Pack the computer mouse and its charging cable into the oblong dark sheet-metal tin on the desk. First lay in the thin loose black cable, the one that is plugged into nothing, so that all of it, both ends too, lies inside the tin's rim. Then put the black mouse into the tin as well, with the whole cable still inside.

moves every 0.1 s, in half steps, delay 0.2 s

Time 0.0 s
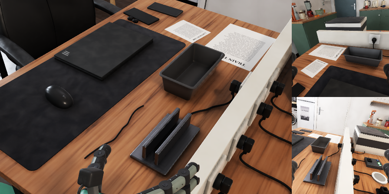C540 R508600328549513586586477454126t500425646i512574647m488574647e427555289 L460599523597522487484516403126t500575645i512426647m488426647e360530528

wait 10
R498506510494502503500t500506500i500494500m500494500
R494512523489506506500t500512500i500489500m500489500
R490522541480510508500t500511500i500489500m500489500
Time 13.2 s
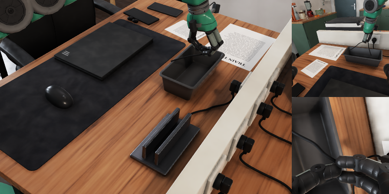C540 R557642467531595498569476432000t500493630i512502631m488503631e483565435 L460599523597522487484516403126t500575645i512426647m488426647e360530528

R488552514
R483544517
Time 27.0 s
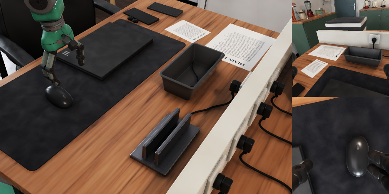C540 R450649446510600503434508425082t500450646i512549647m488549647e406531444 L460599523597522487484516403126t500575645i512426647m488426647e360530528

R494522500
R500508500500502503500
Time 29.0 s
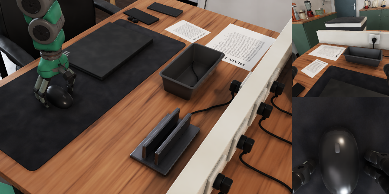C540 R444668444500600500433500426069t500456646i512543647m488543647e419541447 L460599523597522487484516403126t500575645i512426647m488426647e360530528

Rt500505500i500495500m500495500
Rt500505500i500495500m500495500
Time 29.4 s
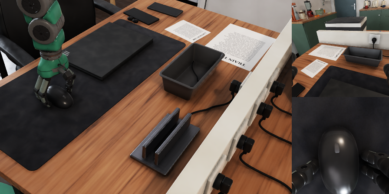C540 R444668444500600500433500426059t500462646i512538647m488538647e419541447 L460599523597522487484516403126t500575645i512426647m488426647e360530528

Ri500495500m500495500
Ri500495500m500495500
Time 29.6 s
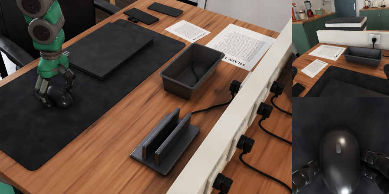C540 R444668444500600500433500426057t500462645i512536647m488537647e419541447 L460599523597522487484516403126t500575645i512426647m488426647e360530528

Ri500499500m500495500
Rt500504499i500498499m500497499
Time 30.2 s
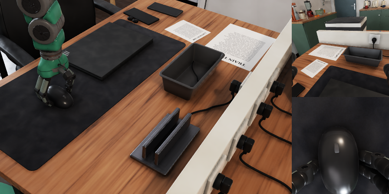C540 R444668444500600500433500426053t500463645i512533646m488534647e419541447 L460599523597522487484516403126t500575645i512426647m488426647e360530528

Rt500514497
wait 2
R504490501500498497500
R508476503503496494500
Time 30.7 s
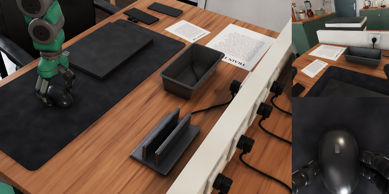C540 R444668444500600500433500426052t500464645i512533647m488534647e419541447 L460599523597522487484516403126t500575645i512426647m488426647e360530528

R517460506503492492500
R527446507502488487500
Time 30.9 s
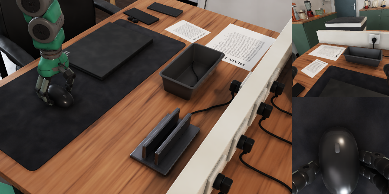C540 R445666444502600501434502425052t500464645i512533647m488534647e417539446 L460599523597522487484516403126t500575645i512426647m488426647e360530528

R544434513504484482500
R556428518506482477500
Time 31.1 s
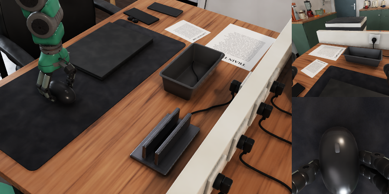C540 R448660445506600501437505422052t500464645i512533647m488534647e413535445 L460599523597522487483516403126t500575645i512426647m488426647e360530528

R572434522506482477500
R583444525505480476500
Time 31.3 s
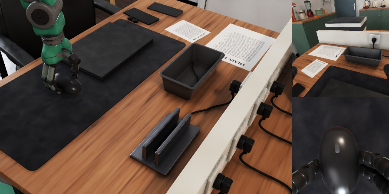C540 R454653447514599505443512419052t500464645i512533647m488534647e410531442 L460599523597522487483516403126t500575645i512426647m488426647e360530528

R593460527506480475500
R597474525507480476500
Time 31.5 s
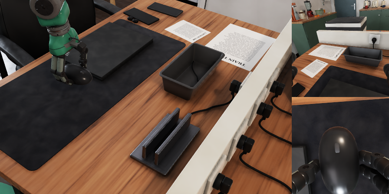C540 R463646450521597508450517415052t500464645i512533647m488534647e410528441 L460599523597522487484516403126t500575645i512426647m488426647e360530528

R597482528507482476500
R601486530507482476500
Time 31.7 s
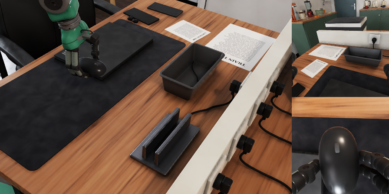C540 R474643453528595512458523412052t500464645i512533647m488534647e416527439 L460599523597522487484516403126t500575645i512426647m488426647e360530528

R601490530506482477500
R601492527505482479500
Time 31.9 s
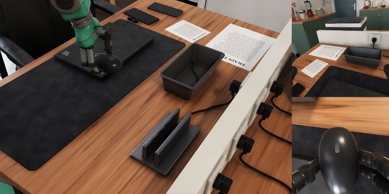C540 R485641456535592516467528410052t500464645i512533647m488534647e422527437 L460599523597522487484516403126t500575645i512426647m488426647e360530528

R603490528499482484500
R603492531492482491500
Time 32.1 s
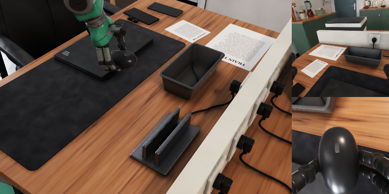C540 R496640459540589519475531408052t500464645i512533647m488534647e430529435 L460599523597522487484516403126t500575645i512426647m488426647e360530528

R603494531489484494500
R604492530487484496500
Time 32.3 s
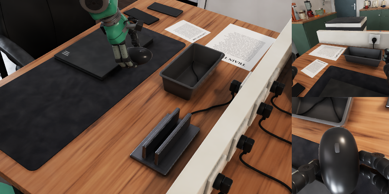C540 R507639463542589519482528406052t500464645i512533647m488534647e435532438 L460599523597522487484516403126t500575645i512426647m488426647e360530528

R603496531487482496500e573540507
R601496532489482497500e589534491
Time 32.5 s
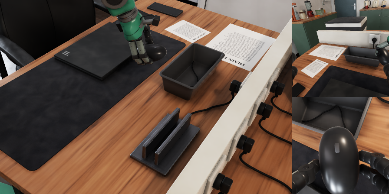C540 R518639466542590516487523404052t500464645i512533647m488534647e441537442 L460599523597522487484516403126t500575645i512426647m488426647e360530528

R601498532490484498500e596534484
R601498530489484497500e596538484
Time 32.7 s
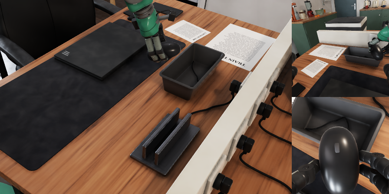C540 R528638470541590514494518402052t500464645i512533647m488534647e450541442 L460599523597522487484516403126t500575645i512426647m488426647e360530528

R592510525490484496500e586546491
R575524519492486497500
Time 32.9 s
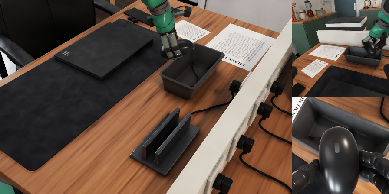C540 R539637473541591511500513401052t500464645i512533647m488534647e460545441 L460599523597522487484516403126t500575645i512426647m488426647e360530528

R551530515493488498500
R531528509494492497500
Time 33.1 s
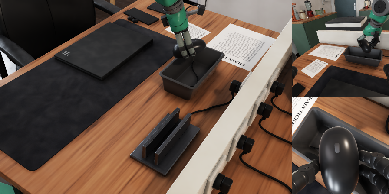C540 R547639475541591510505509400052t500464645i512533647m488534647e468551440 L460599523597522487484516403126t500575645i512426647m488426647e360530528

R514520503
hold
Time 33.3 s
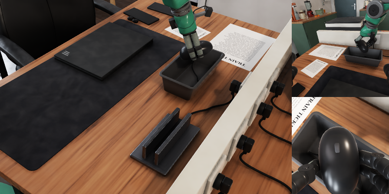C540 R551642476541591509508506401052t500464645i512533647m488534647e472556440 L460599523597522487484516403126t500575645i512426647m488426647e360530528

R500500500
hold
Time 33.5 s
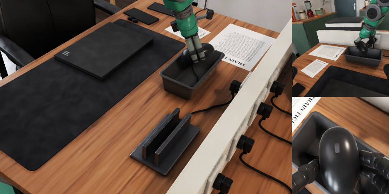C540 R552643476541591509508506401052t500464645i512533647m488534647e472557440 L460599523597522487484516403126t500575645i512426647m488426647e360530528

R500500500
hold
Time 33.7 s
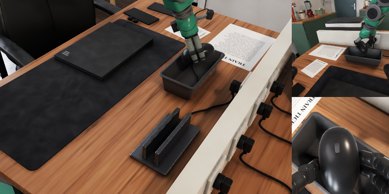C540 R551643476541591509508506401052t500464645i512533647m488534647e472556440 L460599523597522487484516403126t500575645i512426647m488426647e360530528

R499510501
R496528504500498500500
R494546503
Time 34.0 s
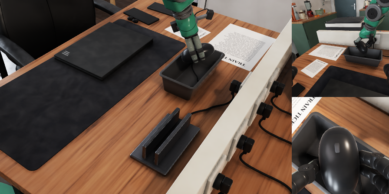C540 R552643476541591509508506401052t500464645i512533647m488534647e472557440 L460599523597522487484516403126t500575645i512426647m488426647e360530528

R494558503
R496558501
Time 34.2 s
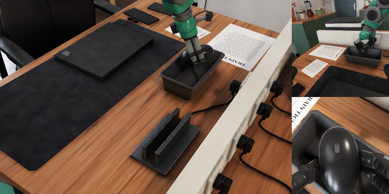C540 R551647477541591509509506401052t500464645i512533647m488534647e473559441 L460599523597522487484516403126t500575645i512426647m488426647e360530528

R497548500
R500534500
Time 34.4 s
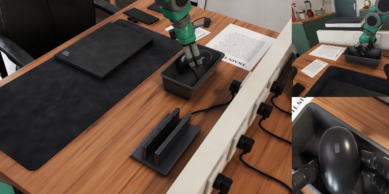C540 R551654477541591509509506401052t500464645i512533647m488534647e473563442 L460599523597522487484516403126t500575645i512426647m488426647e360530528

R501524501
R500518500
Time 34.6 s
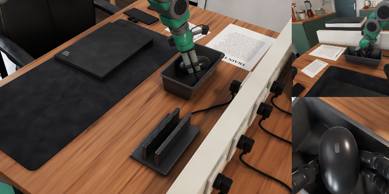C540 R550658477541591509509506401052t500464645i512533647m488534647e474566442 L460599523597522487484516403126t500575645i512426647m488426647e360530528

R500514500
R499510501
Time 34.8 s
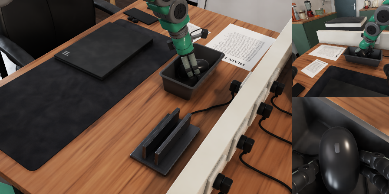C540 R551661477541591509509506401052t500464645i512533647m488534647e474567442 L460599523597522487484516403126t500575645i512426647m488426647e360530528

hold
R500500500
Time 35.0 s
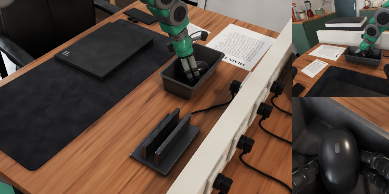C540 R550662477541591509509506401052t500464645i512533647m488534647e475568442 L460599523597522487484516403126t500575645i512426647m488426647e360530528

hold
hold
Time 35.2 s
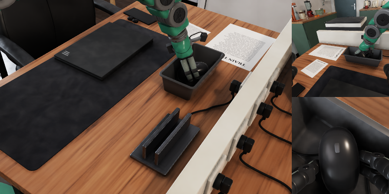C540 R550663477541591509509506401054t500462645i512533647m488534647e475568442 L460599523597522487484516403126t500575645i512426647m488426647e360530528

Rt500507499i500494499m500494499
Rt500499500i500499500m500499500
Ri500501500m500501500
Rt500499500i500502500m500502500
Rt500499500i500503500m500503500
Rt500498500i500503500m500503500
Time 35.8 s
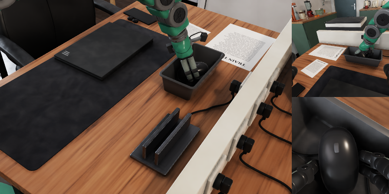C540 R550663477541591509509506401056t500461645i512534647m488535647e475568442 L460599523597522487484516403126t500575645i512426647m488426647e360530528

Rt500497500i500506500m500505500
hold
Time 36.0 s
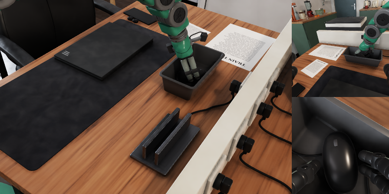C540 R550662477541591509509506401058t500461645i512536647m488537647e475568442 L460599523597522487484516403126t500575645i512426647m488426647e360530528

hold
hold
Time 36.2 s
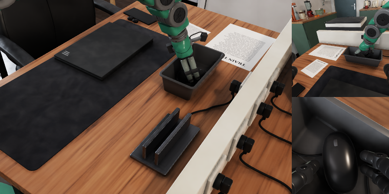C540 R550663477541591509509506401063t500459645i512539647m488539647e475568442 L460599523597522487484516403126t500575645i512426647m488426647e360530528

R500494500
R500484500
R500466500
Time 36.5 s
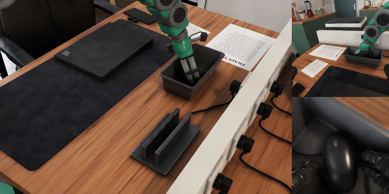C540 R550662477541591509509506401064t500459645i512540647m488540647e475568442 L460599523597522487484516403126t500575645i512426647m488426647e360530528

R500450500
R500432500
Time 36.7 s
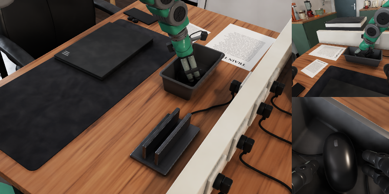C540 R550660477541591509509506401064t500459645i512541647m488540647e474565442 L460599523597522487484516403126t500575645i512426647m488426647e360530528

R500414500
R487404496500500500500
